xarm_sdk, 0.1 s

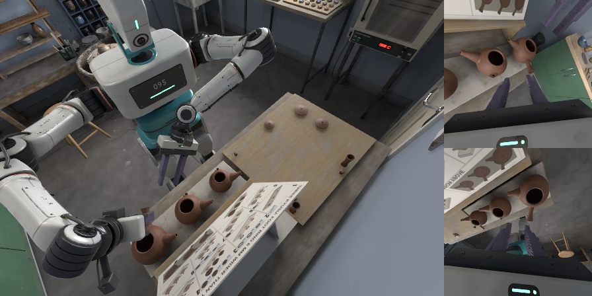R 479 -269 272, -36 21 -91, -49 -87 0, 36. L 378 -160 188, 24 -65 -72, -23 -76 61, 47. Base. Camera 758 -133 836, -48 27 -84, 60 80 -9
right.set_servo_cartesian([478.8, -269.1, 271.7, -179.9, 24.6, -29.5])
right.set_gripper_position(239)
left.set_servo_cartesian([378.1, -159.9, 188.0, 140.1, -19.4, -1.0])
left.set_gripper_position(310)
base.move(0.0, 0.0, 0.0)

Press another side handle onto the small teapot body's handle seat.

right.set_servo_cartesian([473.3, -220.5, 287.4, -180.0, 25.1, -28.1])
left.set_servo_cartesian([385.6, -104.1, 193.1, 142.8, -23.3, -5.9])
